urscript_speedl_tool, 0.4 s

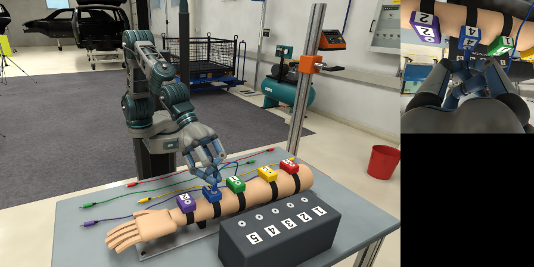R 46 384 556, 46 70 -55, 86 -50 8, 0, tips 0 -12 159, 16 0 159, 0 -12 130, 24 0 98. Base. Camera 552, 0 42 91, 100 -1 0

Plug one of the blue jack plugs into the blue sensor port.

speedl(in_tool([0.021, -0.019, 0.026, 0.00, 0.00, 0.00]), a=5)
rq_move(255)
set_thumb([0.000, -0.029, 0.024])
set_index([0.000, 0.000, 0.000])
set_middle([0.000, 0.000, 0.000])
set_ring([0.000, 0.000, 0.000])
set_base([0.000, 0.000, 0.000])
